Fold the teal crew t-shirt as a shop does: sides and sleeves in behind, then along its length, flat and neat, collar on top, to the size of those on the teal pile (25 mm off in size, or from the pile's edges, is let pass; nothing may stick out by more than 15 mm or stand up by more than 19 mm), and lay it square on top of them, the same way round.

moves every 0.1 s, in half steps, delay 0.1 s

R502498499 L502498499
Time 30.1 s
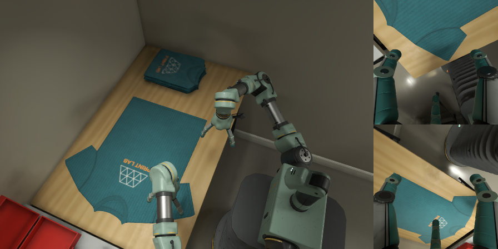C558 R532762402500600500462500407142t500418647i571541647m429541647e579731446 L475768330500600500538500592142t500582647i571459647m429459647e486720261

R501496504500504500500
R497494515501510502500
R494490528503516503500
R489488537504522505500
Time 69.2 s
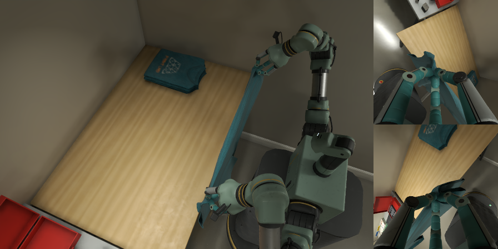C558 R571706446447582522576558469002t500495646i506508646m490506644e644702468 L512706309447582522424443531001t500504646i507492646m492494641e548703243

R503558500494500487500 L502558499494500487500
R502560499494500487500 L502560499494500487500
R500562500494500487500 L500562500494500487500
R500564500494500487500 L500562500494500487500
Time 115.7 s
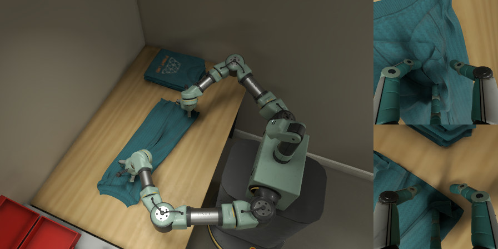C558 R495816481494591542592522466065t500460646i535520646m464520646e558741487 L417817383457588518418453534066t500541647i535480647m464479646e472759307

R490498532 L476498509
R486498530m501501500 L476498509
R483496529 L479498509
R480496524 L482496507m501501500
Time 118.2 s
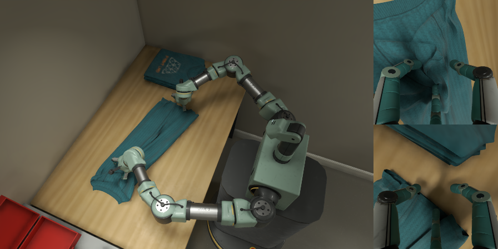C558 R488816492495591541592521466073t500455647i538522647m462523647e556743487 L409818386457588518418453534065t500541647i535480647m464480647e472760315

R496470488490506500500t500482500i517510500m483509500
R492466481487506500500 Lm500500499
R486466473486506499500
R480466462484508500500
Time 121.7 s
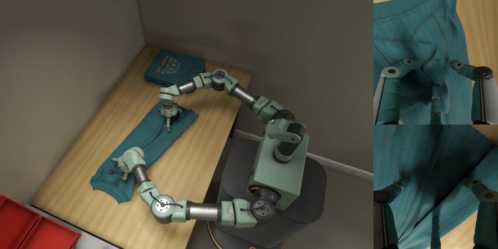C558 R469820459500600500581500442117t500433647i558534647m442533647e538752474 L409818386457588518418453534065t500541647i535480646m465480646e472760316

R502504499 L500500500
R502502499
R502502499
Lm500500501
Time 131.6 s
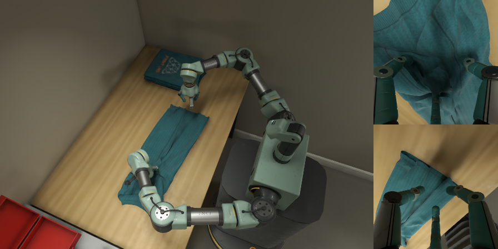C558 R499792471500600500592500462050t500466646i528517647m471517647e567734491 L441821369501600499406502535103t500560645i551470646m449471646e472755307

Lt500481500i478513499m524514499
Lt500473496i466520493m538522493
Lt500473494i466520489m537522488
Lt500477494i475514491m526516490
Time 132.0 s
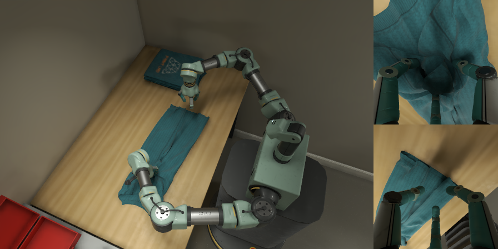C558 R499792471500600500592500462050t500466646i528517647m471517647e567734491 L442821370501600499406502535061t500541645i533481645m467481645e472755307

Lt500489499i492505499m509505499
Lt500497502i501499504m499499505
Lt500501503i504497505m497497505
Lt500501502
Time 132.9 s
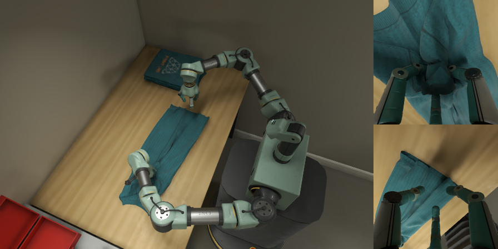C558 R499792471500600500592500462050t500466646i528517647m471517647e567734491 L441821370501600499406501535029t500524646i520488645m482490645e472755307

hold
Li501499501
hold
Lm498499501
L503488497
L503474497
L500458497
L499448496500502500500
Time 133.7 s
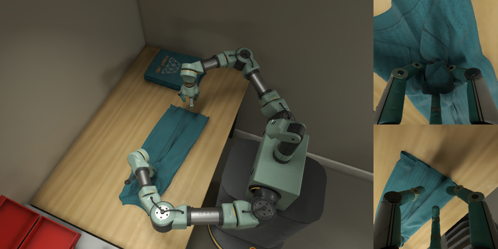C558 R499792471500600500592500462050t500466646i528517647m471517647e567734491 L442819370501600499406501535031t500524646i521488646m481489646e472754307

L495440491
L493434488
L488430482501502502500
L485430479
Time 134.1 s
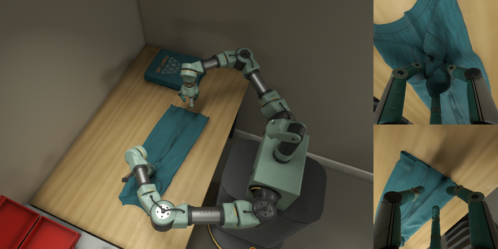C558 R499792471500600500592500462050t500466646i528517647m471517647e567734491 L440809368501600499407501536031t500524646i521488646m481489646e472748306

L480430472
L478434469500502500500
L472438466
L470442463t500502500i502499500m496498500
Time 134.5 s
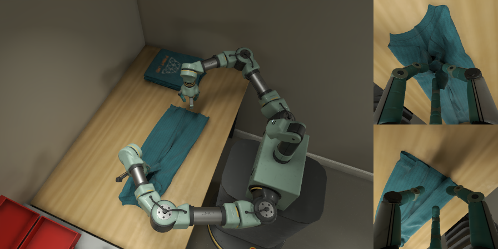C558 R499792471500600500592500462050t500466646i528517647m471517647e567734491 L437798364500600499407501537031t500524646i521488646m481489646e473741304

L470448463501502502500t500511500i509495500m489493500
L471454461t500519500i516491500m483490500
L474462465t500524500i521488500m478487500
L476468468t500519500i518490500m482489500
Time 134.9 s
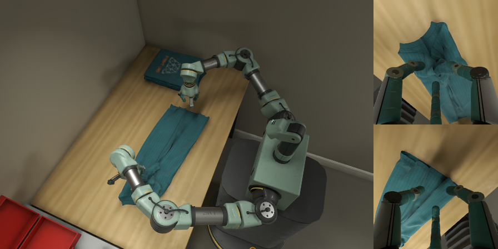C558 R499792471500600500592500462050t500466646i528517647m471517647e567734491 L431789358500600500408500538059t500539646i532481646m468482647e475735302

L485478479
L493488488i505497500m495497500
hold
hold
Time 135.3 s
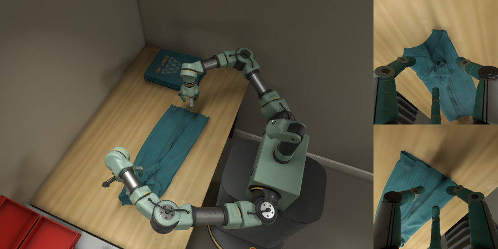C558 R499792471500600500592500462050t500466646i528517647m471517647e567734491 L428786355500600500408500538090t500553646i546473646m454473647e475733302

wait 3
R511500494t500497500i503502500m497502500 L514502491t500493500i494504500m506503500
R520502489 L526508484500502500500t500488500i489506500m510506500
R530506483m498501500 L540514476t500488500i489506500m510506500
R536508481500502500500i501500500 L547518472t500489500i490506500m510506500
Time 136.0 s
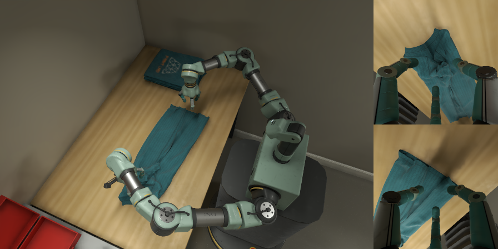C558 R500792470500600500592500462055t500464646i531518647m469518647e567735491 L430787353500600500408500539075t500545646i539477646m460477647e476733300

R542514479 L550524470t500493499i491505499m509506498
R542518479 L553528467t500498500i498501500m502502500
R542522479 L553532467502502499500t500494499i492504498m508505498
R541524477 L554534469t500484496i481511494m519511494
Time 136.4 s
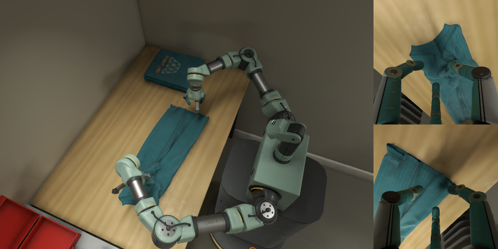C558 R507795467500600500592500461056t500464646i531518647m469518647e572736493 L439792348500600500408500539057t500537646i531482646m468482646e477736290

R541528477500502500500 L552540468t500496499i495503499m506503499
R539532478 L549542471t500506501i507496502m494496502
R536538481 L544546475500502500500t500510503
R530540483500502500500 L541548477
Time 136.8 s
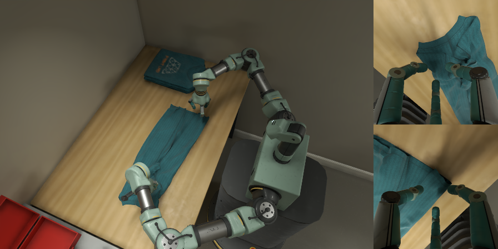C558 R513801463500600500592500460056t500464646i531518647m469518647e576740496 L447799343500600500408500540047t500533645i526485645m474485645e479740281

R526544487 L535550479
R522546490 L529550482
R518546491 L523550487500502500500
R516546492500502500500 L518548491
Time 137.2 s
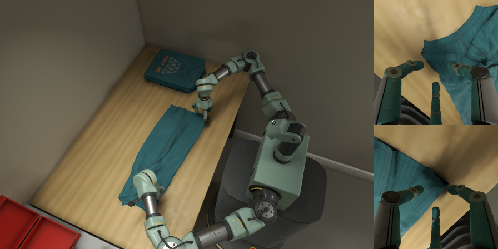C558 R518808461500600500591500459056t500464646i531518647m469518647e578744497 L453808340500600500409500541056t500536647i531482646m469482646e480746275

R511544494 L512546493
R507540497 L509542495
R506534498 L507536497500502500500
R506528498 L506530498
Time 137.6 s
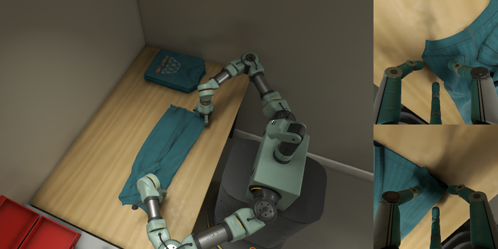C558 R519816460500600500591500459056t500464646i531518647m469518647e578748498 L454816339500600500409500541056t500536647i531482646m469482646e480750273

R503518497 L503518497
R502508499
hold
hold
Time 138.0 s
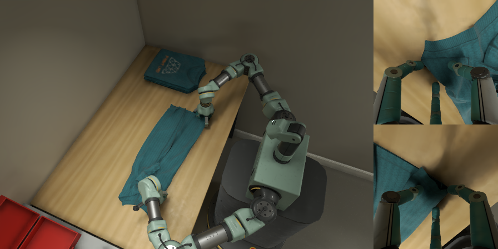C558 R519820460500600500591500459056t500464646i531518647m469518647e578751498 L455819339500600500409500542056t500536647i531482646m469482646e480753273

hold
hold
hold
R501498502
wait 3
L503498500
R502500499 L503500500
R502502499 L503504500
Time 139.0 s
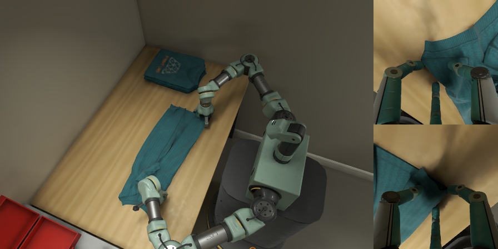C558 R519820461500600500591500459056t500464646i531518647m469518647e578751498 L455819339500600500409500542056t500536647i531482646m469482646e480753273

R502504499 L502506499
R502506499 L502506499
R502506499 L502506499
R502506499 L502506499
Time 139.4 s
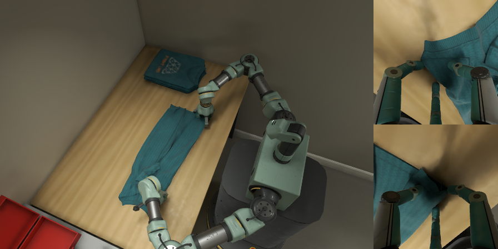C558 R519821460500600500591500459056t500464646i531518647m469518647e578751498 L455820339500600500409500542056t500536647i531482646m469482646e480753273

R503504500 L502506499
R503504500 L502504499
L502504499
R502502499t500500501 L502504499
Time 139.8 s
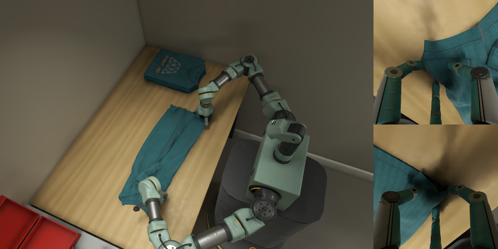C558 R519822461500600500591500459056t500464646i531518647m469518647e578752498 L455822339500600500409500542056t500536647i531482646m469482646e480754273

hold
R502504499
R502504499499502498500
hold
hold
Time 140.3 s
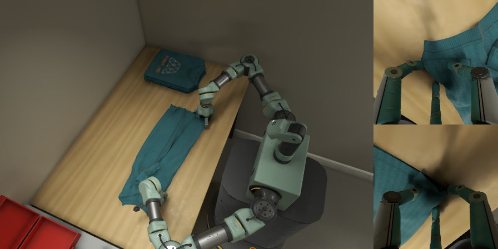C558 R519822460499600500591501458055t500464647i531518647m469518647e578752498 L455822339499600500409499542056t500536647i531482646m469482646e480754273

L502504499
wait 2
Rt500505500i495497500m505497500 Lt500495500i496502500m504502500
hold
Rt500505500 Li496502500m504502500
R504504499t500505500i495497500m505497500 Lt500496500i496502500m504502500
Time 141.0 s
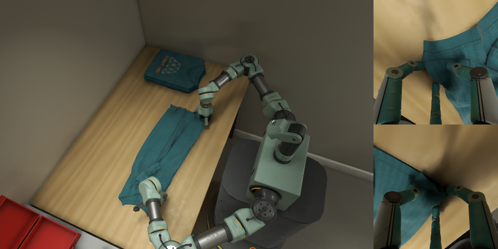C558 R519822461499600500591501458049t500467647i528516647m472516647e578752498 L454822339499600501409499542050t500533646i529483646m472484646e480754273

Rt500505500m505497500 Lt500496500i497502500m504502500
Rt500505500i495497500m505497500 Lt500496500i497503500m504502500
Rt500505500i495497500m505497500 Lt500496500i497503500m504502500
Rt500505500i495497500m505497500 Lt500496500i496502500m504503500
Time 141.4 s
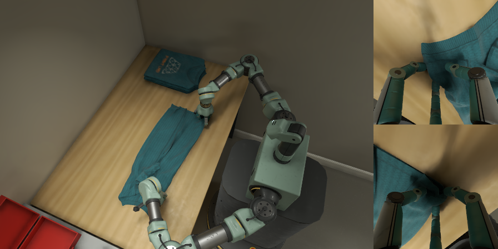C558 R519822461499600500591501458039t500471647i523513647m477513647e578752498 L454822339499600501409499542042t500530646i525485646m476486646e480754273

Rt500501500i495497500m505497500 Lt500496500i496502500m504503500
Rt500499500i495497500m505497500 Lt500496500i496502500m504503500
Ri495497500m505497500 L506504498t500496500i496502500m504502500
Ri495497499m506497499 Li496502500m504502500
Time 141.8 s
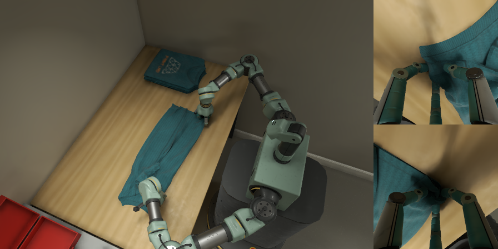C558 R519822461499600500591501458029t500473646i518510647m482511647e578752498 L454822339499600501409499542032t500526646i521488646m481489646e480754273

Ri495497499m506496499 Lt500496500i496502500m504502500
Ri495497499m506497499 Li496503500m504502500
Rm505497499 Lt500496501i496503500m504503500
Ri496498500m505497499 Li496503500m504503500
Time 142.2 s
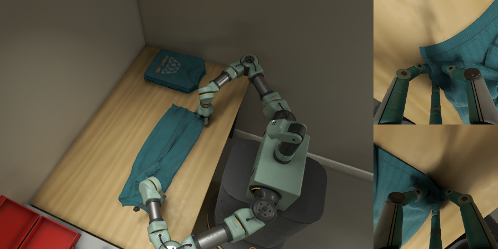C558 R519822460499600500591501458022t500472646i513507646m487507647e578752498 L455822339499600501409499542023t500522646i517490647m485491647e480754273

Ri496498500m505497499 Lt500501501i495503500m505503500
Ri495498500m505497500 Lt500502500i495503500m505503500
Ri495497499m505497499 Li495503500m505503500
Ri494497499m506497499 Li494503499m506503499
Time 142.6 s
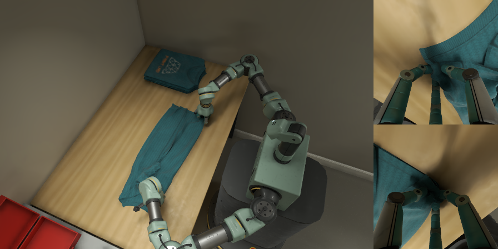C558 R519822460499600500591501458018t500472646i510506647m490506648e578752498 L455822339499600501409499542016t500521647i513493647m489494647e480754273

Ri493497499m503499499 Li493503499m506503499
Rt500505499i491496495m510495495 L502504499i493503499m506503499
Rt500517494i477488484m524487484 Li492504498m507503499
R502504499t500527487i467482471m535481470 Lt500495499i489506494m510504495
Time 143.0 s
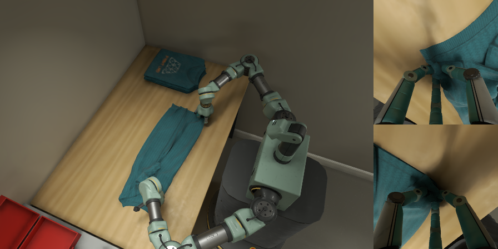C558 R519822460500600500591500458016t500472646i509504648m490504648e578752498 L455822339499600501409499542012t500522646i510495649m492497648e480754273

Rt500527486i464483467m537482466 L502504499t500483493i475513483m523512483
Lt500473486i464519469m534517469
Lt500473484i462519465m536517465
R503504500 Lm536517466
